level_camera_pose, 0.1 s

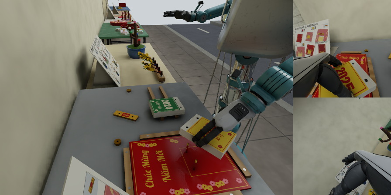R 165 119 1138, -60 -3 -80, -80 -1 60, 96, tips 15 -12 123, 21 106 124, 4 106 125. L 181 360 372, -33 88 33, 70 0 71, 96, tips 15 14 122, 21 -97 125, 4 -97 125. Base. Camera 459, 0 54 84, 100 0 0
R541530534440497420420499560096t500500500i500500500m500500500 L545590343467588533570500571096t500500500i500500500m500500500 B500500500

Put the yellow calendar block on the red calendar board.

R541530535 L546590342461588526555500584080t502458505i499529499m500517499
